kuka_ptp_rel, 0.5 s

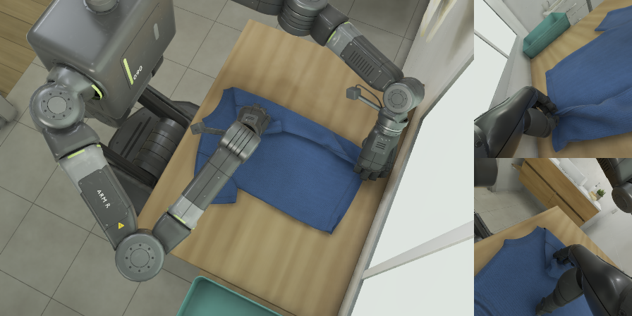R joints 72 33 -77 116 85 -63 -24, 345 6 18, 0 0 -100, -19 98 0, 96, tips 15 -9 124, 21 104 125, 4 105 126, -13 104 122, -28 100 105. L joints 85 9 -74 34 106 -73 -68, 642 49 27, 0 0 -100, -7 100 0, 0, tips 16 -44 122, 21 -58 126, 4 -55 125, -12 -53 121, -28 -55 110. Torso joints 220. Base. Camera 561 -403 1074, -18 30 -94, 89 45 -3

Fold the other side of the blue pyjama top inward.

R: PTP_REL {A1 -0.04, A2 2.29, A3 0.82, A4 0.69, A5 1.58, A6 -0.40, A7 -1.77}
L: PTP_REL {A1 -0.07, A2 -0.36, A3 0.02, A4 0.33, A5 -0.35, A6 0.64, A7 0.38}
L: GRIP(17.7)
L: SET_thumb({thumb_x -1.0, thumb_y 12.8, thumb_z 3.9})
L: SET_index({index_x 0.4, index_y -9.4, index_z 1.6})
L: SET_middle({middle_x -0.1, middle_y -6.5, middle_z 1.2})
L: SET_ring({ring_x 0.0, ring_y -6.1, ring_z -0.1})
L: SET_little({little_x 0.4, little_y -5.0, little_z 0.0})
